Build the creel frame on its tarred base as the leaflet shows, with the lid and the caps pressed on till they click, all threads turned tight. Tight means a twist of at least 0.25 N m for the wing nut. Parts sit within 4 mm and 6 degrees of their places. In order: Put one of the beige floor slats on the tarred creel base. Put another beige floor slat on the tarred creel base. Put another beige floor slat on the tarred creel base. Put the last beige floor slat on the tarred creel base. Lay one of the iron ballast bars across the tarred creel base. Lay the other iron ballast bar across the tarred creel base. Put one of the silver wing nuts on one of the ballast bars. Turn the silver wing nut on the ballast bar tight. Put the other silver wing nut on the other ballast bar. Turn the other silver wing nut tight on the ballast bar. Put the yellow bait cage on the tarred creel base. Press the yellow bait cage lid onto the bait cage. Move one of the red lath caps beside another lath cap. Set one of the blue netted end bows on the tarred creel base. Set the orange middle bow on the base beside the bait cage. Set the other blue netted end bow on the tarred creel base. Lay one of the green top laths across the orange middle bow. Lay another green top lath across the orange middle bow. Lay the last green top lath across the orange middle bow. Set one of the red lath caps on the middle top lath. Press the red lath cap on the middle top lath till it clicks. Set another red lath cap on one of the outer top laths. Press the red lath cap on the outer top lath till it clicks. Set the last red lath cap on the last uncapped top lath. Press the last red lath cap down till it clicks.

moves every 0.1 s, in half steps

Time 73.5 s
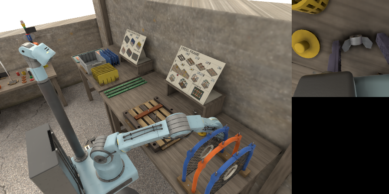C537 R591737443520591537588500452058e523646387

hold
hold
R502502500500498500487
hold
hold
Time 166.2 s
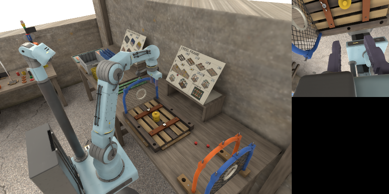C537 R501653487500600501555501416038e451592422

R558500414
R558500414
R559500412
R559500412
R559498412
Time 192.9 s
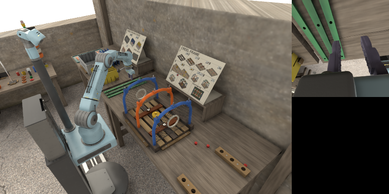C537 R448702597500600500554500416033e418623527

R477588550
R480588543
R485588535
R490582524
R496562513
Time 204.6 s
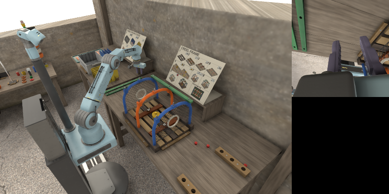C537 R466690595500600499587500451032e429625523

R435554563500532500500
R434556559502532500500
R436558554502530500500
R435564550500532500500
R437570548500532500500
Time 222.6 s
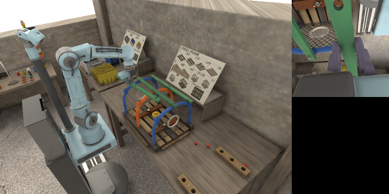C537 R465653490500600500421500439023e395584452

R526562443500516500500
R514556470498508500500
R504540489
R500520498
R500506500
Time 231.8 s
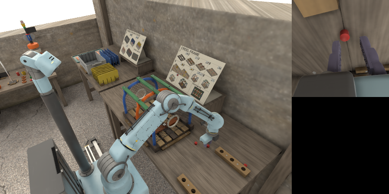C537 R582732424500600500415500447032e516633416

hold
R506512501
R510524502
R507530503
R502526502498500500500
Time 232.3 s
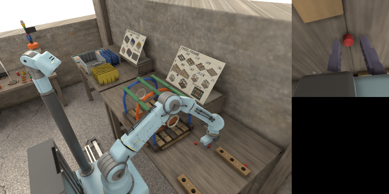C537 R583736425500600500415500447032e518637416

R498516498
R493506495
R493500495
hold
hold
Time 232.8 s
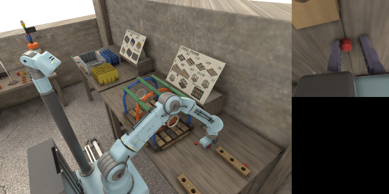C537 R582738424500600499415500447032e518637417

R500500500500500500468
hold
hold
hold
hold
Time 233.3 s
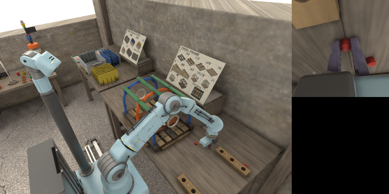C537 R582738424500600499415500447017e518637417

hold
hold
hold
R500482500
R500458500
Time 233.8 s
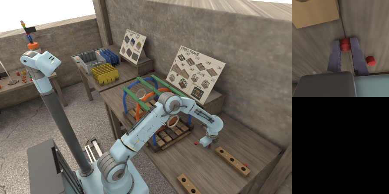C537 R582737424500600499415500447016e517636417

R498430502
R494412503
R489398508
R484394513
R476394518
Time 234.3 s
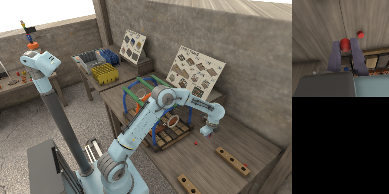C537 R580712426500600500415500447016e509623414

R471396523
R466400528
R458406533
R451408538
R447412538
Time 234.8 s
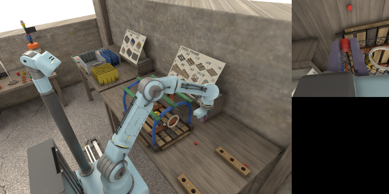C537 R569685434500600500415500447016e494610412

R446418543
R441422548
R435428552
R432432555
R428438556
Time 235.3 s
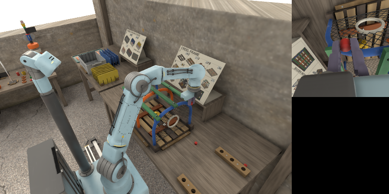C537 R552664448500600500415500447016e480602411

R426444556
R424448558
R423454563
R419460565
R417464563502498500500
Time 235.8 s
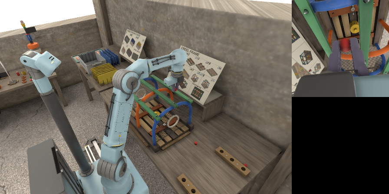C537 R531650464500600500415500447016e469599412

R417472563
R415478566
R415492568
R417508565
R435538552
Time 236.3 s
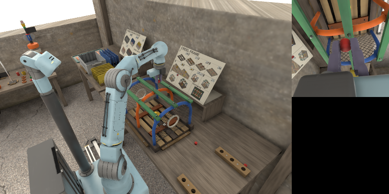C537 R510645481500600501416500446016e459599417

R459562535
R482558515
R494542503
R500522500
hold
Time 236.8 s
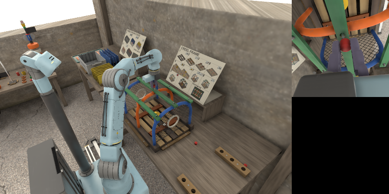C537 R503658487500600501416501446016e457600420

hold
hold
R506508499498500500500
R508516501
R506520501498500500500
R502520500
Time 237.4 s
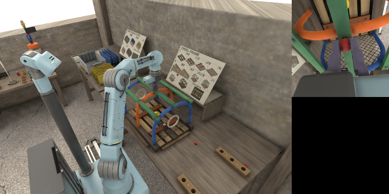C537 R504661487500600500416500446016e457601421

hold
hold
hold
R502500500500500500516
hold
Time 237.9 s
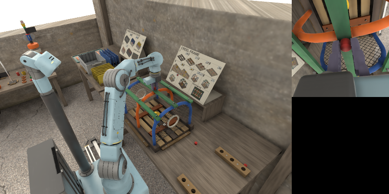C537 R504663487500600499416499446021e457601421

hold
hold
R500500502
R502500502
R502498502
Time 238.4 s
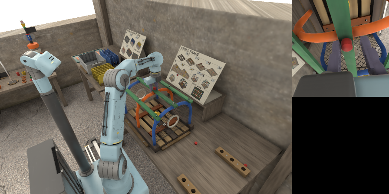C537 R504663487500600499416499446033e458602422

R502486502
R500476500
R491478495
R484488490
R484498490
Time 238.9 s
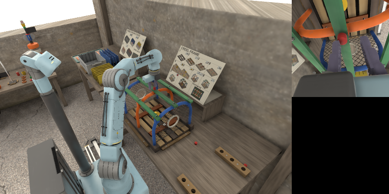C537 R502658486500600500416500446033e457600420

R489510492
R493516497
R498522498
R498528500
R498532500
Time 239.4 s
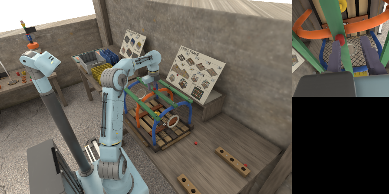C537 R502659485501600501416501446033e456599418

R496534501
R496532501
R496522501
R496512501
R496500501
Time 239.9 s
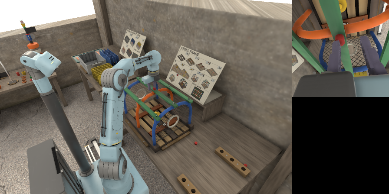C537 R501659485500600500416500446033e456599418

R496492501
R498490498
hold
hold
hold
R498484500
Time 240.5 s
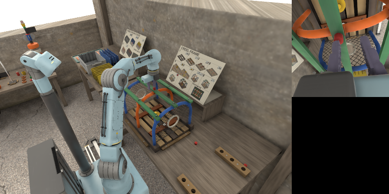C537 R501658485500600499416499446033e456599418

R495464497500498500500
R479448481500492500500
R460442462500486500500
R446446441500476500500
R446458427500468500500
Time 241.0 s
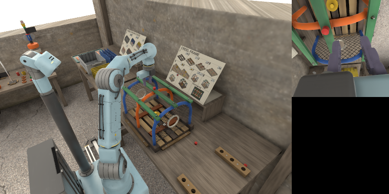C537 R495646480500600500421500439033e452593408

R452468414500466500500
R463478405500464500500
R483492399500464500500
R501506399500464500500
R522520404500462500500
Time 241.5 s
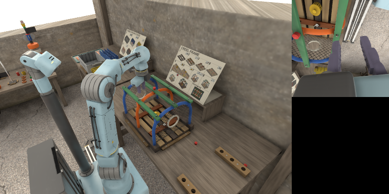C537 R485640455500600500445500416033e449585379

R539532411498464500500
R553542425498464500500
R563550436500464500500
R571556449500464500500
R575562458500464500500
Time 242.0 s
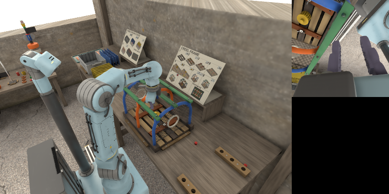C537 R500653432500600501481500402033e450584370

R576566468500464500500
R577568476500464498500
R576570484500464498500e528512575
R577572488500464500500
R576574494500468500500
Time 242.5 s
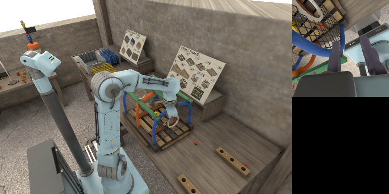C537 R521672425499600500516500401033e457587387

R577578498500474498500
R574578505500484498500
R570578509502492500500
R569580512
R569582514
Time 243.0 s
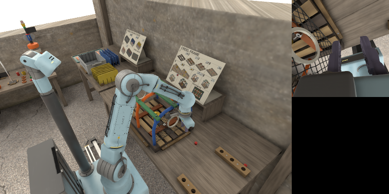C537 R539691425499600500530501405033e475598407

R566584518
R562588521
R558590523
R552588524
R544588522
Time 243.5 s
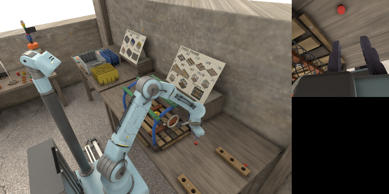C537 R556714429500600500530500405033e495615418

R531582519
R516564514
R505542507
R500520502
hold
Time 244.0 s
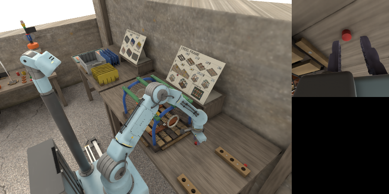C537 R562731432500600500530500404033e503625422

hold
R498500500
R498504500
R498514502
R499526504
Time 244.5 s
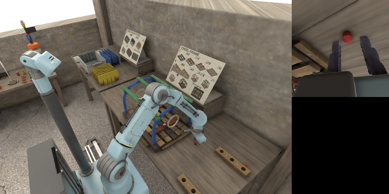C537 R561734433500600500529500404033e503625423

R499528504
R500526500
R501516494
R503504491
R501500494500500500468
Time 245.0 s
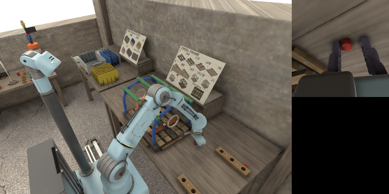C537 R562738432500600500529500404033e506628423

R502500498
hold
hold
hold
hold
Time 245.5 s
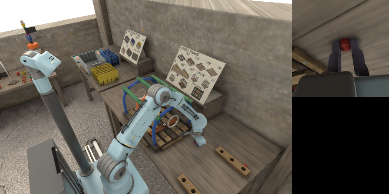C537 R562738432500600500529500404017e506628423

hold
hold
R500484500e489494506
R498462498e480480501
R487438496e468460489
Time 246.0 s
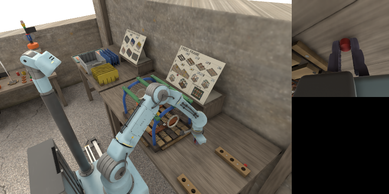C537 R561732432500600500529500404016e504626423

R476422490
R465412485
R457408482498498500500
R451408483
R448410488
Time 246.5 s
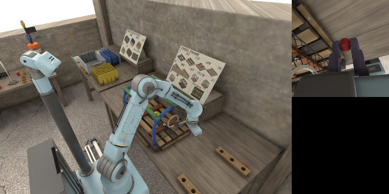C537 R550708428500600500530500405016e488609415

R446412490
R444410492
R443412497
R439414501
R440414507
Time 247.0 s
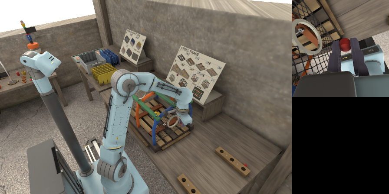C537 R534684427500600500530500405016e470594402

R439414511
R438414518
R437416524
R438420534
R442424541
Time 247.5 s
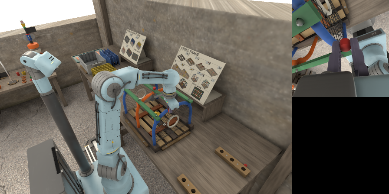C537 R517661433500600500530500405016e456587387

R443428553
R447434561
R453442574
R462452583500498500500
R474464593e498516569
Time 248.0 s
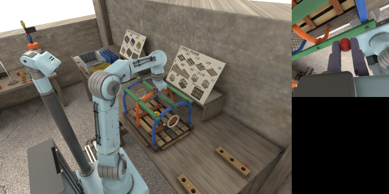C537 R505644453500600500531500405016e453587389

R485474601
R500490605
R514502603
R525514599
R535522596
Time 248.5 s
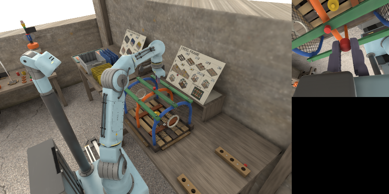C537 R508643481500600499531499405016e457597414

R546530590
R552540587
R557548578
R561556568
R555562552
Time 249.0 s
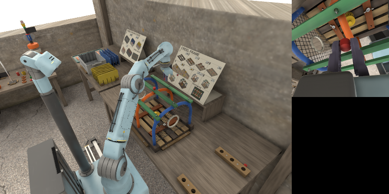C537 R521654500500600499531499405016e473618436

R544566538
R527556520
R511540506
R502518500500500500500
hold
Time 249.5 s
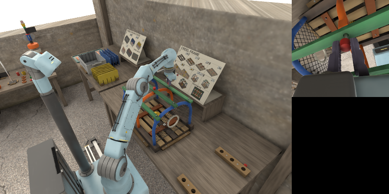C537 R527666506500600500531500405016e478626441

hold
R500500498
hold
hold
R502508498
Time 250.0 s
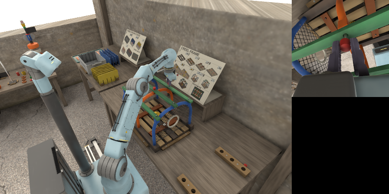C537 R527667506500600500531500405016e478626441

R502516498
R502520498
R500518500
R500510500
R500504500
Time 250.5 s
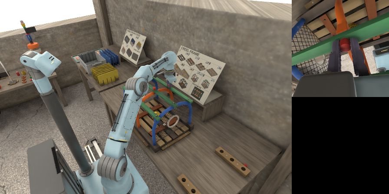C537 R527670505500600500531500405016e477626441

hold
hold
R500502500500500502515
hold
hold
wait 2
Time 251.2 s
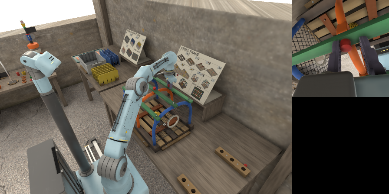C537 R527671505499600500531500405032e478626441

hold
R500500502
R499500504
R499492504
R498478502
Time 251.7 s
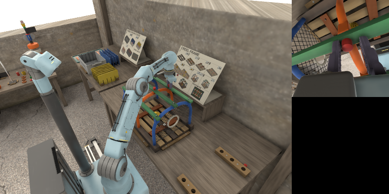C537 R527670506499600500531500405032e478626441

R503474493
R506482485
R507494483
R506506485
R505514491
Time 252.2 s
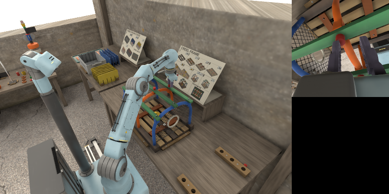C537 R528666503500600500531500405032e478624439

R501520496
R500528500
R498534500498500500500
R498536500
hold
